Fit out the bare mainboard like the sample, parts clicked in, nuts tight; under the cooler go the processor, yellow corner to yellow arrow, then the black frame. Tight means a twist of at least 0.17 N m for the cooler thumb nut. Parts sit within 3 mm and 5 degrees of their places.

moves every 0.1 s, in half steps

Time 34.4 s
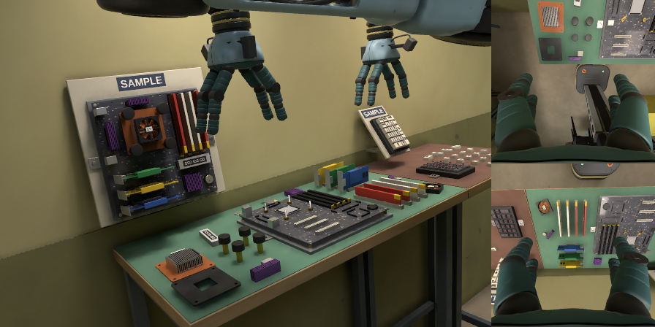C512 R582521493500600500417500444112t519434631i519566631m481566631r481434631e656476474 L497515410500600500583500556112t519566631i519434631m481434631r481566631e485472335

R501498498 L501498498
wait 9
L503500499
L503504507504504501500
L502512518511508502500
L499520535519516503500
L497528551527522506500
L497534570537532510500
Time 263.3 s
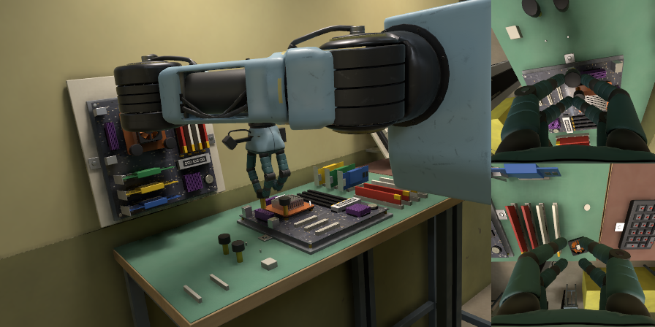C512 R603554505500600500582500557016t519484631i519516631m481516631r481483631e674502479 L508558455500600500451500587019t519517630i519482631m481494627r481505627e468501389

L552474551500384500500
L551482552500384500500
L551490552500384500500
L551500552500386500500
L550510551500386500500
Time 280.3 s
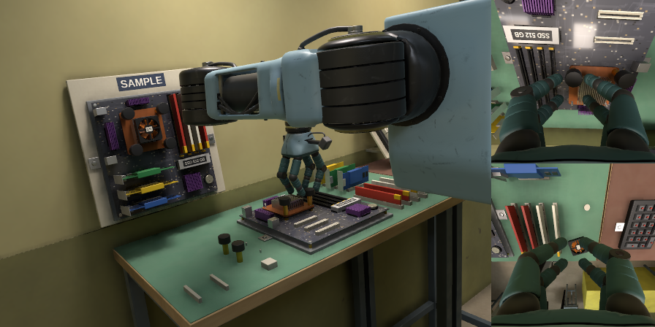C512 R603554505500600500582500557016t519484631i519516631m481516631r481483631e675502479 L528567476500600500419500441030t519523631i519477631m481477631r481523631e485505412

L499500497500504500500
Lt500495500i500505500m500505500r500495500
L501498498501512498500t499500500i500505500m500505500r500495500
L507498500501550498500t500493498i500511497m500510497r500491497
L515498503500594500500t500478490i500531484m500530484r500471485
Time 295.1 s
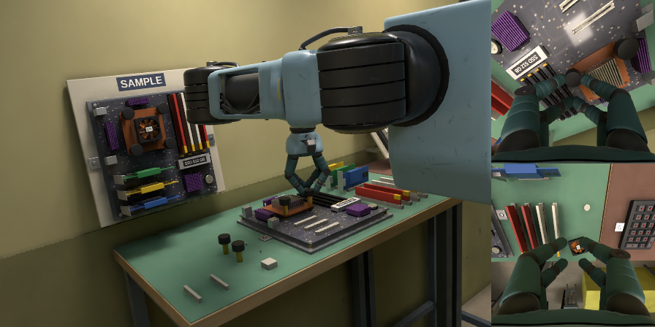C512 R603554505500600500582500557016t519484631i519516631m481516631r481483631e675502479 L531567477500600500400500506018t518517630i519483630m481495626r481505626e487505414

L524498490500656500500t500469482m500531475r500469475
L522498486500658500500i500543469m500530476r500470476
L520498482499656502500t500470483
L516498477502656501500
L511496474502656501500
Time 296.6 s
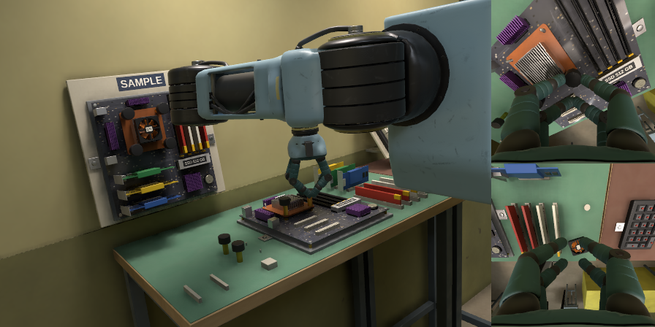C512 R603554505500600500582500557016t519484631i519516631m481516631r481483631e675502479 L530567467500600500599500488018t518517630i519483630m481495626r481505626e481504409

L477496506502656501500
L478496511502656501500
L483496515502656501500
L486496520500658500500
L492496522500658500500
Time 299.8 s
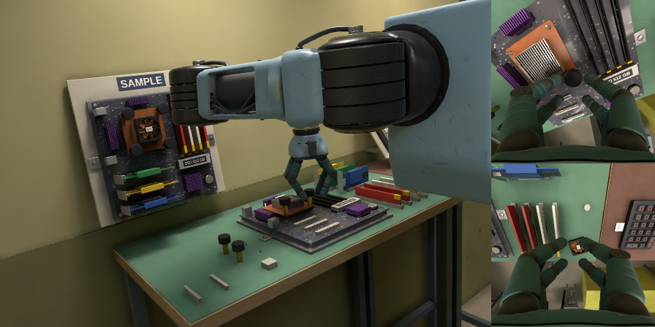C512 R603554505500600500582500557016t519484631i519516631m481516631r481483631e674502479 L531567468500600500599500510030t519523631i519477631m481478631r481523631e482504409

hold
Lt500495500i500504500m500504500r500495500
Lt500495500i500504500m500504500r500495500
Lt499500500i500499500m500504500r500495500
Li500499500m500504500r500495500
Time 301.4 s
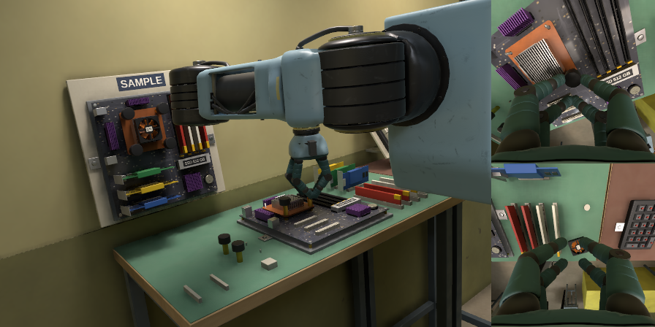C512 R603554505500600500582500557016t519484631i519516631m481516631r481483631e675502479 L531567468500600500600500510017t518516630i519483630m481494629r481503629e482504409

L495498497500526500500t500466478i500548461
L491498496503550499500m500542459
L487498498503570499500
L486498500501580498500
L484496501500584500500
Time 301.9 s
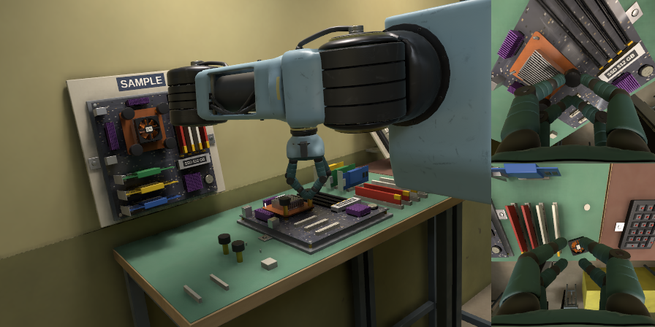C512 R603554505500600500582500557016t519484631i519516631m481516631r481483631e675502479 L529567468500600500596500474017t519516630i519483630m481494629r481503629e481504408

L486496503500582500500
L489496502500562500500
hold
hold
hold
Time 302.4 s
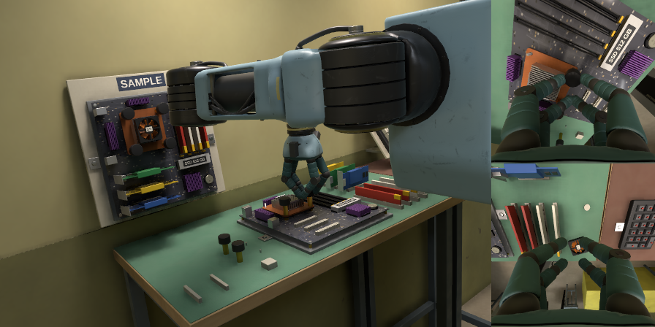C512 R603554505500600500582500557016t519484631i519516631m481516631r481483631e674502479 L528567468500600500583500445017t520516630i519483630m481494629r481503629e481505408

hold
hold
L494498501503526499500
L492498504503550499500
L491498506501572498500
L490496508500574500500
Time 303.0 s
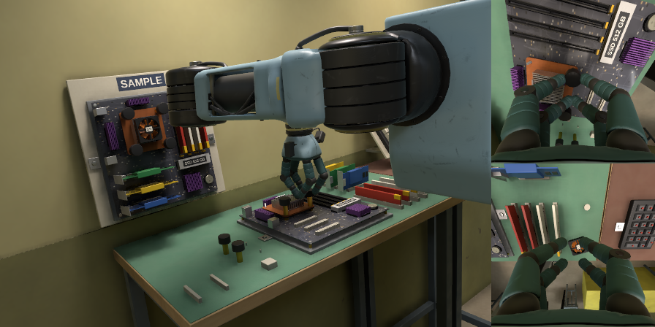C512 R603554505500600500582500557016t519484631i519516631m481516631r481483631e674502479 L527567469500600500568500426017t520516630i519483630m481494629r481503629e481505408

L494496505500558500500
Li501547460
hold
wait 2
Lt498467479i501547460
Lt499481492i501529485m500526483r500474482
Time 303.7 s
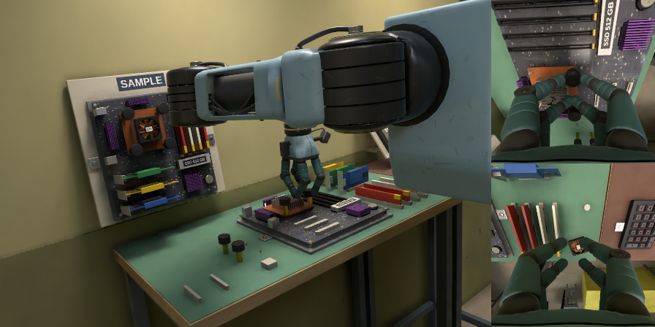C512 R603554505500600500582500557016t519484631i519516631m481516631r481483631e674502479 L526567469500600500553500415017t520516630i519483630m481494629r481503629e481505408

Lt500499500i500499500m500499500r500499500
L498498499t500502500i500498500m500498500r500502500
Lt500504500i500496500m500496500r500504500
Lt499508500i500492500m500487500r500514500
Lt499510500i500492500m500487501r500517501
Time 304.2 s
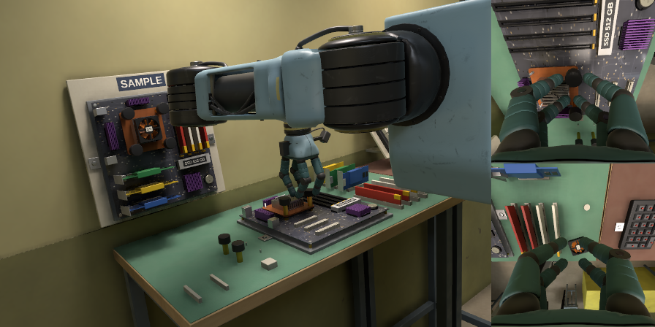C512 R603554505500600500582500557016t519484631i519516631m481516631r481483631e675502479 L526567470500600500552500414031t520523630i519477631m481485630r481511630e481505408

Lt498506501i500497500m500488501r500516501
Lt499500501m500493501
L499494497
L499488497
L496480492500496500500
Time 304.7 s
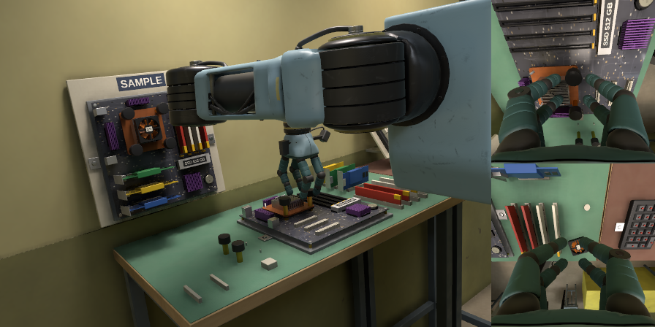C512 R603554505500600500582500557016t519484631i519516631m481516631r481483631e675502479 L526566470500600500551500414034t519525631i519475631m481476631r481524631e481504408

L491472484500488500500m500499500
L480468469500472500500
L466466450500454500500e463478452
L448472428500432500500e450478431
L434480408500414500500
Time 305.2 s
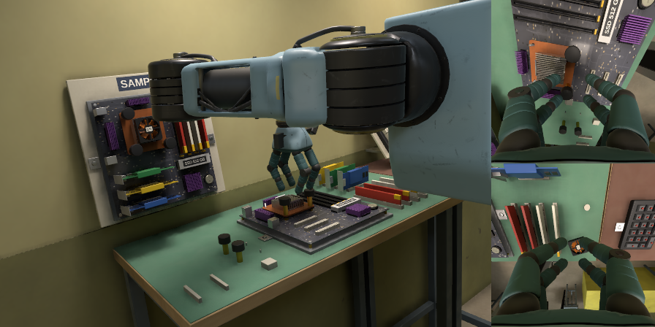C512 R603554505500600500582500557016t519484631i519516631m481516631r481483631e675502479 L520560462500600501572501431034t519525631i519475631m481476631r481524631e476501402

L425492394498398499500
L419502385498390499500
L415512383498386499500
L414520382498386499500
L417528384498388499500
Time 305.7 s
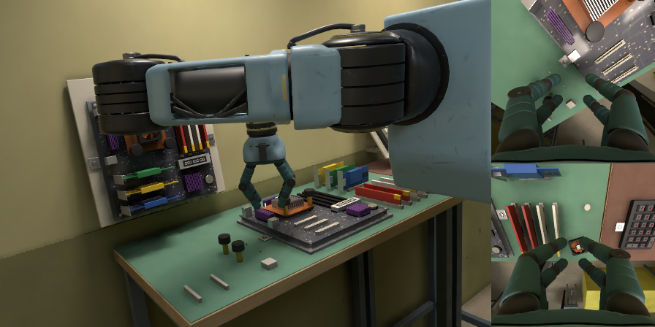C512 R603554505500600500582500557016t519484631i519516631m481516631r481483631e675502479 L504561441500600501600500498034t519525631i519475631m481476631r481524631e464501378

L422534388498392499500
L432536402498406499500
L445536418497422501500
L459530440497444501500
L475522463497464501500
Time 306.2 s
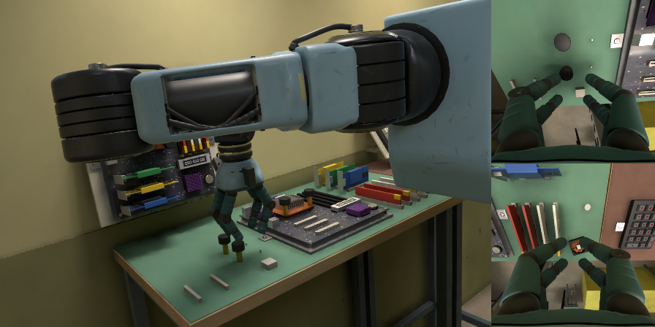C512 R603554505500600500582500557016t519484631i519516631m481516631r481483631e675502479 L492568424500600501585499552034t519525631i519475631m481476631r481524631e463504354

L488512479
L494506491500492500500
hold
hold
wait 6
L503500499
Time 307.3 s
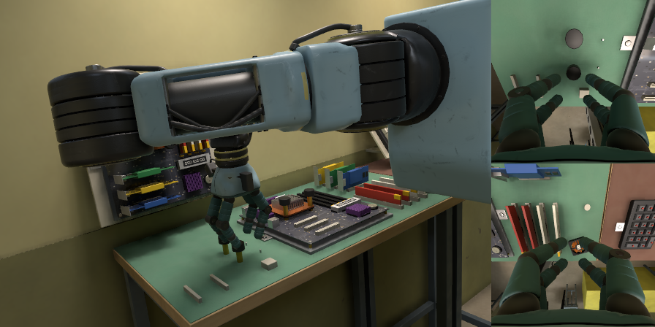C512 R603554505500600500582500557016t519484631i519516631m481516631r481483631e674502479 L491569422501600501582499557034t519525631i519475631m481476631r481524631e463505351

hold
hold
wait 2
L501502498t500501500i500499500m500499500r500501500
L501506498
L500512500499500502500
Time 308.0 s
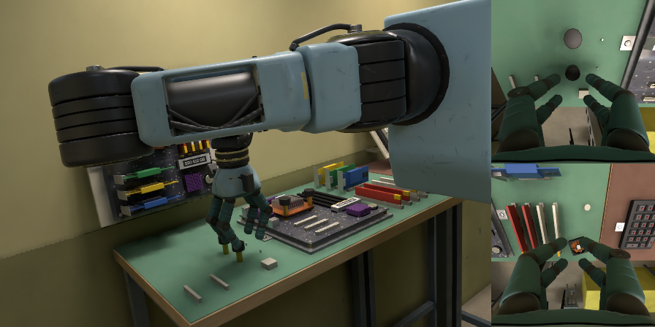C512 R603554505500600500582500557016t519484631i519516631m481516631r481483631e674502479 L491570423500600501582499557035t519526631i519474631m481475631r481525631e463505351

L500518500r500501500
L500524500
L501524498
L501520498
L501512498
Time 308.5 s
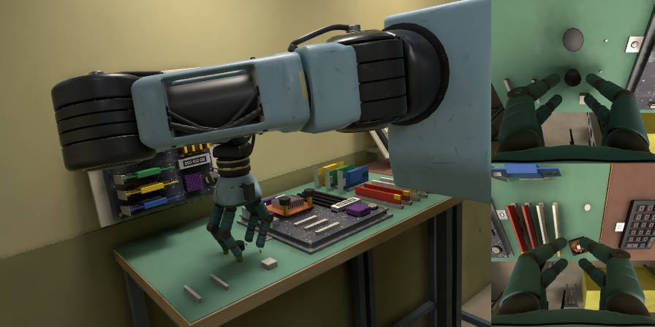C512 R603554505500600500582500557016t519484631i519516631m481516631r481483631e674502479 L491574423500600500582500557036t519526631i519474631m481475631r481525631e463506353

hold
hold
hold
L499500497t500493500i500505500m500506500r500494500
Lt500495500i500504501m500503500r500497500
Lt500494498i500507498m500508498r500492498
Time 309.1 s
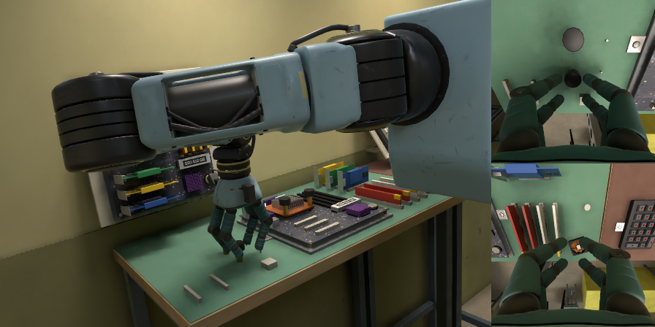C512 R603554505500600500582500557016t519484631i519516631m481516631r481483631e674502479 L491575423500600500582500557028t519521631i519477631m481478631r481522631e463507353

L501500498t500495500i500504500m500504500r500495500
Lt500495500i500505500m500504500r500495500
Lt500499501i500500501m500503501r500497501
Lt500502500i500498500m500504500r500497500
Lt500494498i500508498m500507498r500493498
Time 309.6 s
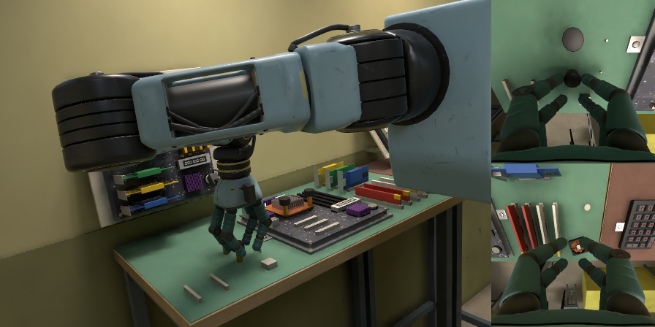C512 R603554505500600500582500557016t519484631i519516631m481516631r481483631e674502479 L491575423500600500582500557024t519519631i519479631m481484631r481516631e463507353

Lt500488496i500517494m500514494r500485494
Lt500483493i500524490m500520490r500480490
Lt500485494m500516492r500484492
L501494498t500485494i500524490m500511495
L501488498
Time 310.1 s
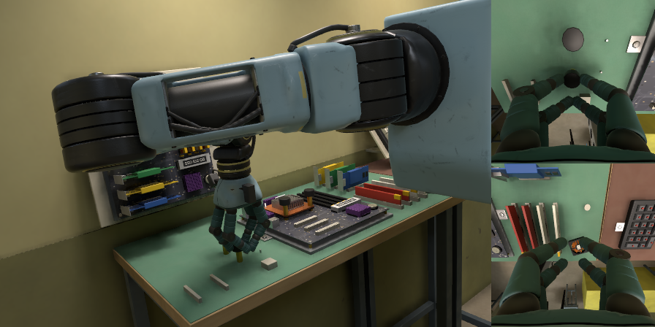C512 R603554505500600500582500557016t519484631i519516631m481516631r481483631e674502479 L491575423500600500582500557019t519515630i519481631m481494627r481505627e463507353

L501474498
L501464498500498500500e498484499
L504456505500490500500e498482506
L507452515500478500500e499482519
L513454531500458500500e497484537
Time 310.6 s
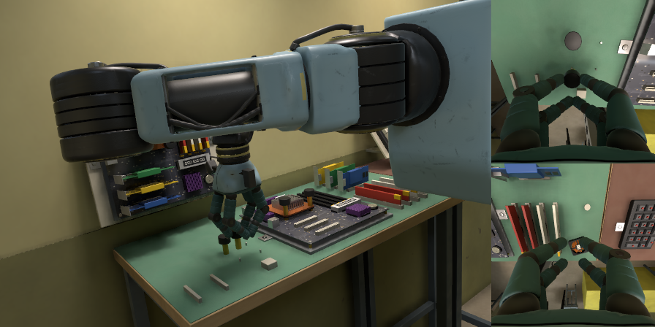C512 R603554505500600500582500557016t519484631i519516631m481516631r481483631e674502479 L492567424500600500578500562019t519515630i519481631m481494627r481505627e463504353

L517458546500438500500e495484553
L524464560500416500500e498488574
L528468573500402500500e501484586
L532472580500392500500
L532474583500388500500
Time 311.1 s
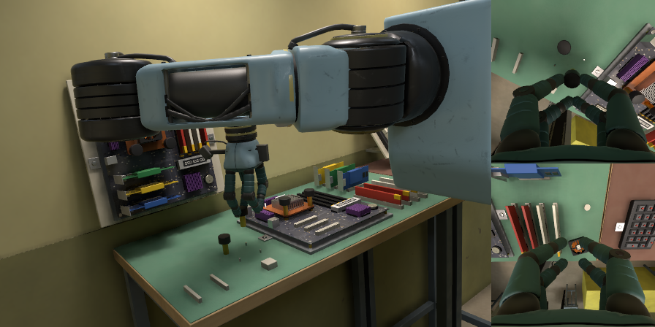C512 R603554505500600500582500557016t519484631i519516631m481516631r481483631e674502479 L496561437500600499530501595019t519515630i519481631m481494627r481505627e463501367

L532476583503384499500
L532480583503384499500
L532484583503384499500
L532486583502384501500
L534488584502384501500
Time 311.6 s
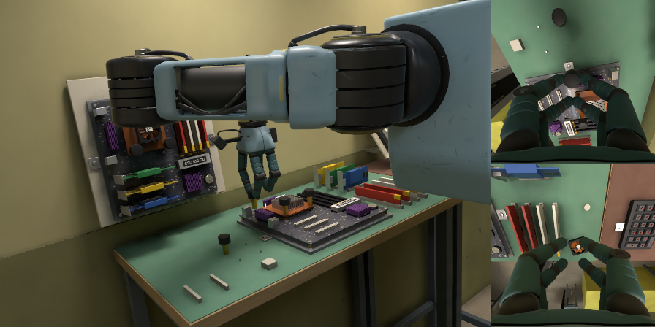C512 R603554505500600500582500557016t519484631i519516631m481516631r481483631e674502479 L503557454500600499453500588019t519515630i519481631m481494627r481505627e467500385

L532492583502384501500e538490582
L532496583502384501500e544488581
L532500583502384501500e547494579
L532502583503384499500e550502576
L532504583503384499500e555502575
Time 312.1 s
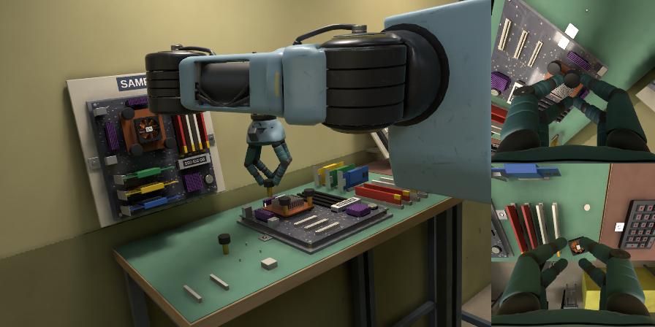C512 R603554505500600500582500557016t519484631i519516631m481516631r481483631e675502479 L509557471500600499404500529019t519515630i519481631m481494627r481505627e475498401

L531508582503384499500
L531510582502386501500
L528512575502392501500
L525516569502404501500
L521518554503422499500
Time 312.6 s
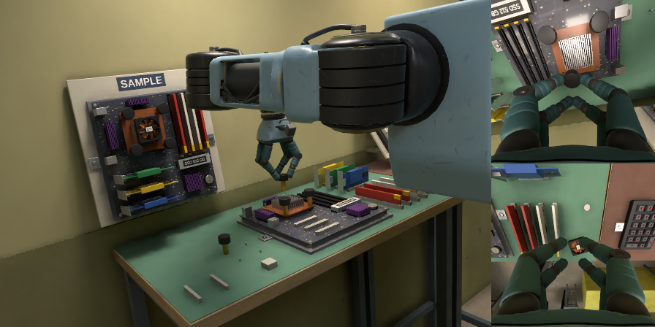C512 R603554505500600500582500557016t519484631i519516631m481516631r481483631e675502479 L515559487500600499410499457019t519515630i519481631m481494627r481505627e488499414

L514518539503442499500
L508516523503464499500
L503512509
L501508503502492501500
hold
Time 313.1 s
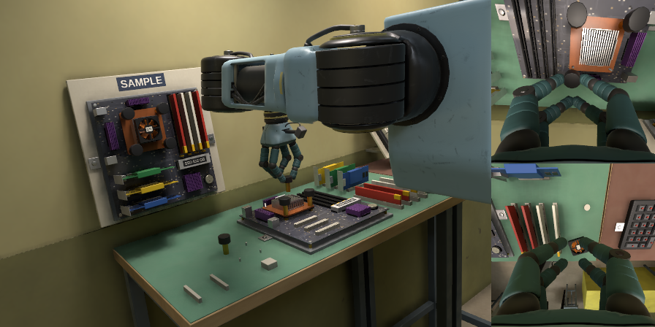C512 R603554505500600500582500557016t519484631i519516631m481516631r481483631e675502479 L517562491500600500421500439019t519515630i519481631m481494627r481505627e493501418

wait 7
L499498494
hold
hold
hold
L499498497
hold
hold
L501500496
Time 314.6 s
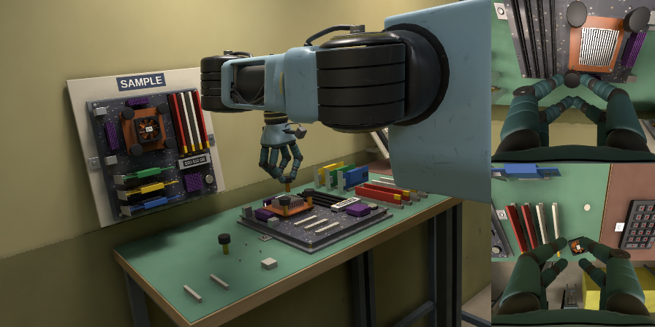C512 R603554505500600500582500557016t519484631i519516631m481516631r481483631e675502479 L517562491500600500421500439019t519515630i519481631m481494627r481505627e493501418

L501502496
L501506496
L501510496501500498500
L501516496
L499518494
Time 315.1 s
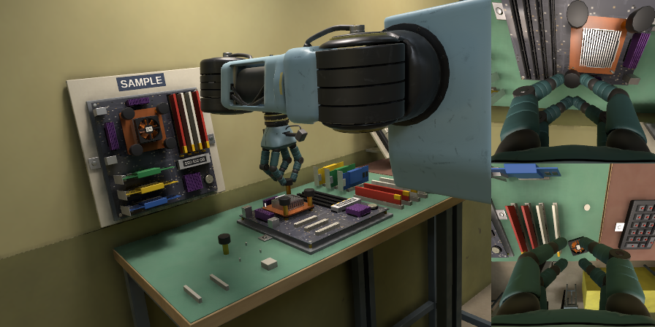C512 R603554505500600500582500557016t519484631i519516631m481516631r481483631e675502479 L517564491500600500421500439019t519515630i519481631m481494627r481505627e493502418

L499518494
L501514496t500486495i500525489
L499508497
L499504497
hold
hold
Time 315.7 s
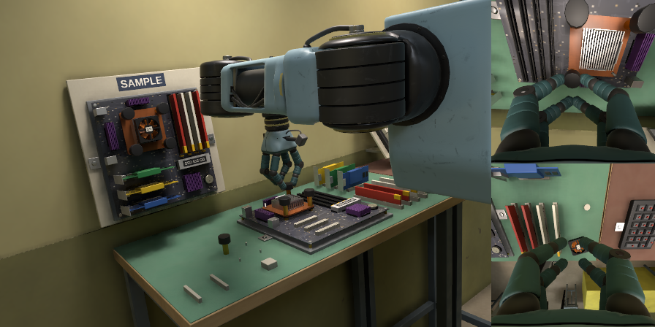C512 R603554505500600500582500557016t519484631i519516631m481516631r481483631e675502479 L517566491500600500421500439019t519516631i519482631m481494627r481505627e493503418

L506502502500548500500t499481492i500530485m500516491r500484491
L512502504502596501500t499480492i500531484m500517490r500482490
L519500504502636501500m500517490
L522500503502652501500
L524502497500658500500
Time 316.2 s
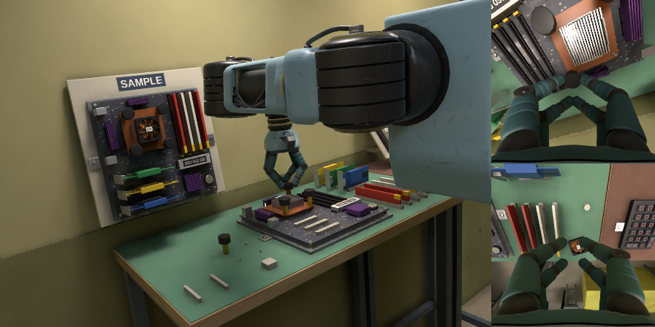C512 R603554505500600500582500557016t519484631i519516631m481516631r481483631e674502479 L519566492500600500400500493018t518516631i519482631m481495627r481505627e494504419

L525502493500658500500t500481492i500530485m500516491r500484491
L522502489500660500500
L519500484502660501500t500482493i500528486m500515492r500485492
L516500480502660501500
L511500476500660500500
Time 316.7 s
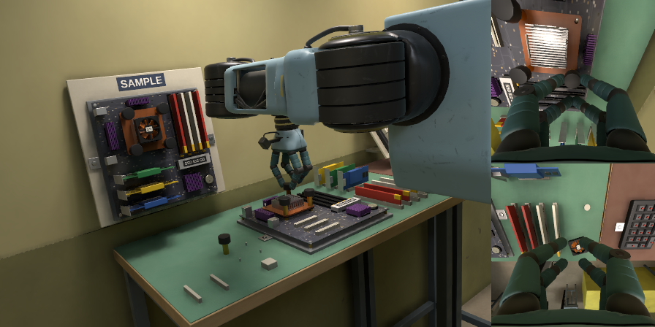C512 R603554505500600500582500557016t519484631i519516631m481516631r481483631e674502479 L523566490500600500446500584018t518516631i519482631m481494627r481505627e494504419

L507502476500658500500t500483493i500527487m500514492r500486492
L501502474500658500500m500513492r500487492
L497500473500658500500t500484494i500526488m500512493r500487493
L493500475500658500500r500488493
L487500476500658500500
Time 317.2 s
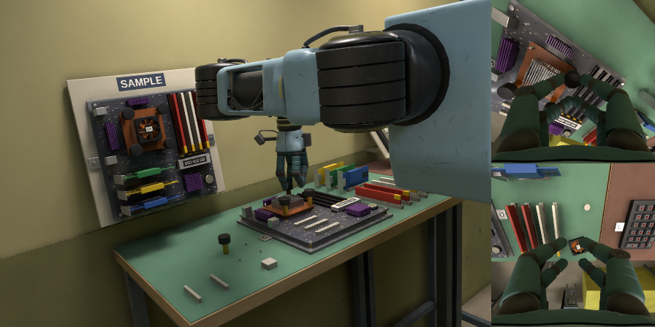C512 R603554505500600500582500557016t519484631i519516631m481516631r481483631e675502479 L524566486500600500549500587018t518516631i519482631m481494627r481505627e490504417

L484500481500658500500
L480500484500658500500
L478500490500658500500
L477500494500658500500i500525489m500511494r500489494
L477500499500658500500t500485494
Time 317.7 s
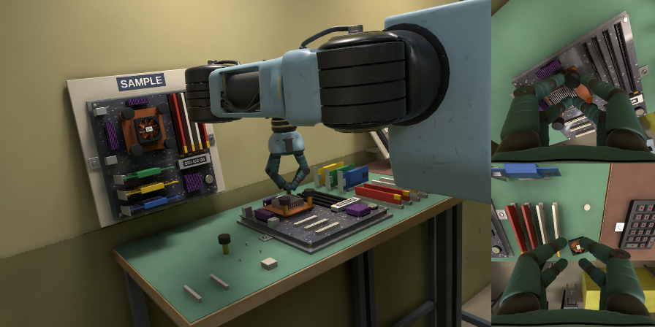C512 R603554505500600500582500557016t519484631i519516631m481516631r481483631e675502479 L520566483500600500600500498018t518516631i519482631m481494627r481505627e487505414

L478500504500658500500
L480500508500658500500i499524489
L482500512502658501500i499524489
L486500517502658501500
L490500518502658501500
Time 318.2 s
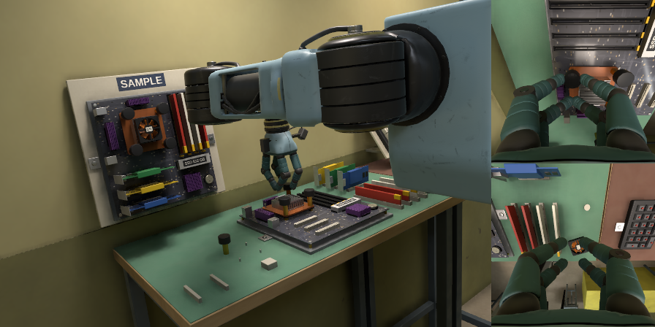C512 R603554505500600500582500557016t519484631i519516631m481516631r481483631e675502479 L516567485501600500546500411018t519516631i519482631m481494627r481505627e487505414

L495500518502650501500
L498500513502612501500
hold
L499500502
hold
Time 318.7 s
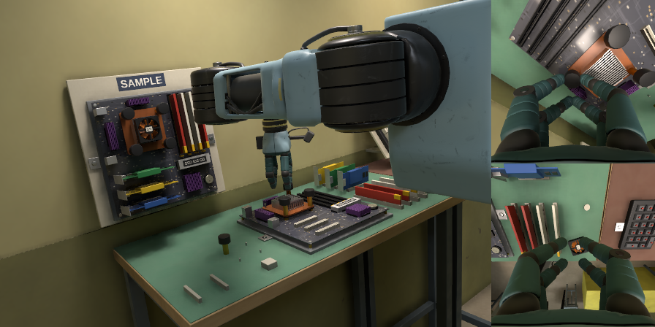C512 R603554505500600500582500557016t519484631i519516631m481516631r481483631e675502479 L516567488500600501478501402018t519516631i519482631m481494627r481505627e489506416

L499500497500502500500
hold
hold
L499500497500498500500t500492497i499513495m500506497r500494497
L498500496500488500500t501500500i500499500m500501500r500501500
L500500490500448500500t500502500i500498500m500498500r500502500
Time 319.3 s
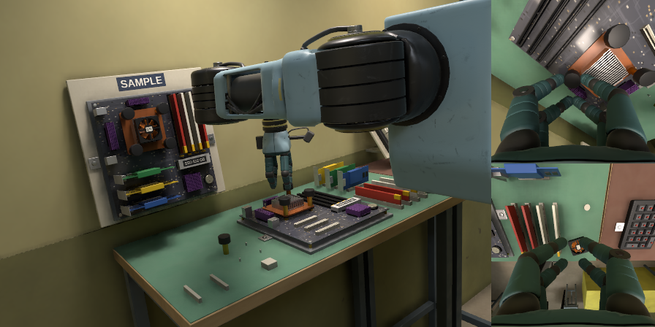C512 R603554505500600500582500557016t519484631i519516631m481516631r481483631e675502479 L515567488501600500481500402021t519517631i519480631m481493627r481507628e489506416

L500500483500402500500t500504500i500496500m500496500r500504500
L503500478500364500500t500506500i500494500m500490501r500510501
L507500476500346500500t500506500i500494500m500488503r500512503
L513498477500338500500t500503500i500499500m500489503r500511503e492492494
L516498480500336500500i500502500m500492502r500508502
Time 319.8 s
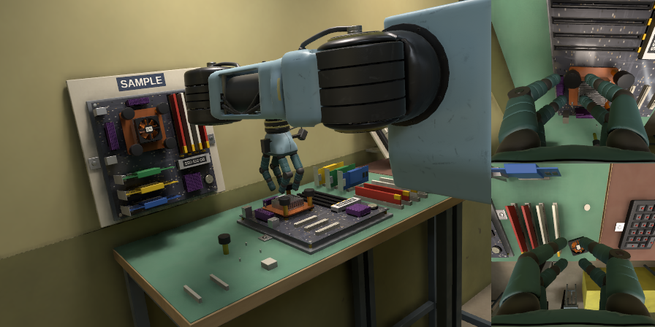C512 R603554505500600500582500557016t519484631i519516631m481516631r481483631e675502479 L517567485500600500566500425033t519524631i519475631m481481630r481519630e487505414

L520498485500336500500t500499500m500495501r500505501
L521498488500336500500m500497501
L523500494501336498500
L523500499501334498500
L524500504501334498500
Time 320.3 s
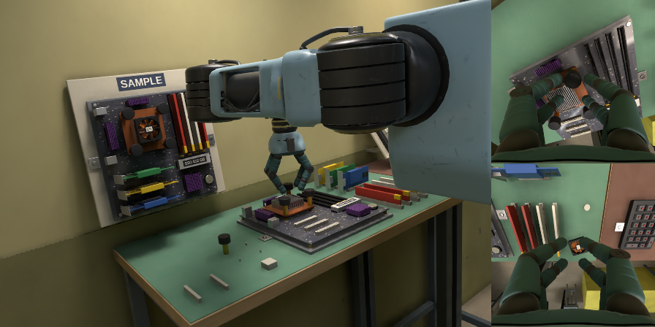C512 R603554505500600500582500557016t519484631i519516631m481516631r481483631e675502479 L521567483500600501596500527030t519523631i519477631m481477631r481522631e487504414

L520498509498334499500
L517498514498334499500
L513498516500334500500
L509500518500336500500
L504500519500336500500
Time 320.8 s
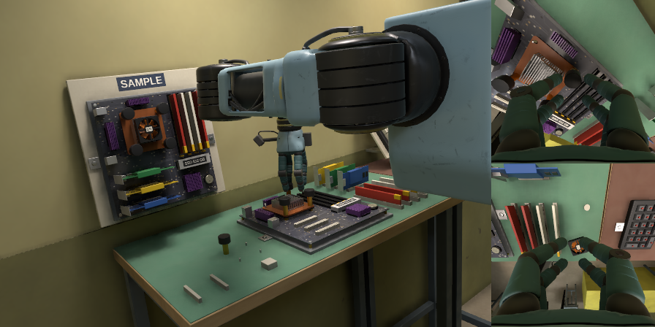C512 R603554505500600500582500557016t519484631i519516631m481516631r481483631e675502479 L524567487500600500517500599030t519523631i519477631m481477631r481522631e491504417

L498500520500336500500
L492498522500334500500
L487498518500334500500
L481498516502334501500
L479498512502336501500
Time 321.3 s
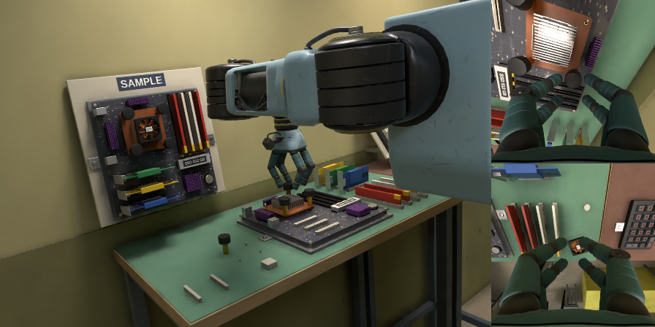C512 R603554505500600500582500557016t519484631i519516631m481516631r481483631e674502479 L522567491500600500418500558030t519523631i519477631m481477631r481522631e495505420

L475498507502336501500
L476498500501336498500
L475500495501336498500
L476500489501334498500e486492493
L479500485500344500500
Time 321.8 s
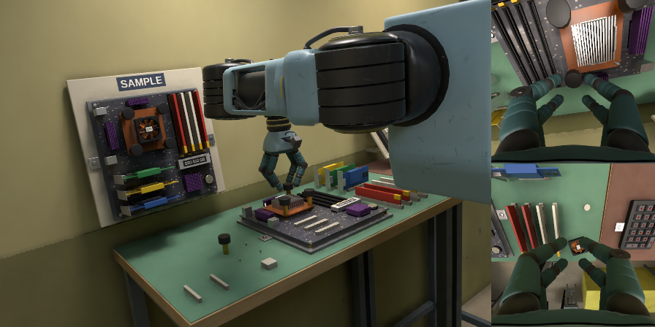C512 R603554505500600500582500557016t519484631i519516631m481516631r481483631e675502479 L518567492500600500413500452030t519523631i519477631m481477631r481522631e494504419

L485498487500384500500
hold
L496498495
L498498496500492500500
hold
